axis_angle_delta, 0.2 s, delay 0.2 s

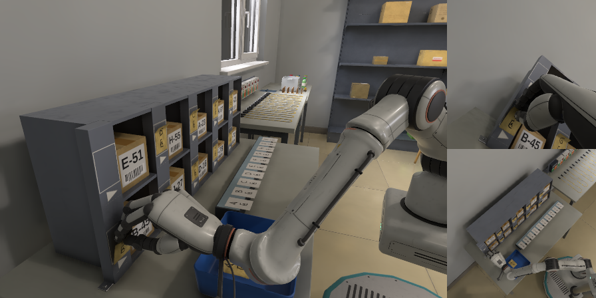R 648 635 113, 83 17 -53, 52 11 85, 0, tips 22 61 175, 33 77 178, 10 77 177, -14 57 89, -30 57 80. Base. Camera 248 925 485, 48 -80 -36, -85 -52 1

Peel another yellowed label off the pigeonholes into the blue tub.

position: -2.7 -0.7 0.8; rotation: -0.04 1.00 0.06 0.3; thumb: 0.4 3.1 -1.5; index: -0.4 -1.8 -0.8; middle: -0.2 -1.4 -0.7; ring: 0.0 0.1 -0.5; little: 0.0 0.1 -0.4
base: 0.0 0.0 0.0
